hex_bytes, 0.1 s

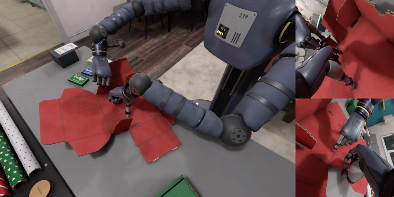R -222 465 482, -30 94 -17, 41 -3 -91, 0, tips 16 37 106, 19 50 108, 7 45 63, -10 41 56, -22 42 51. L -140 513 397, -28 94 -20, 55 -1 -83, 73, tips 15 13 123, 15 -107 123, 6 -44 74, -10 -40 66, -21 -39 59. Base. Camera 526, -4 75 66, 100 5 0

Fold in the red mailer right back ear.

86E7FA7ED800800800FFF80080080080080080080080080080080080080080080080080080080080080046F8008008008058137FF800800800800800800800800800800800800
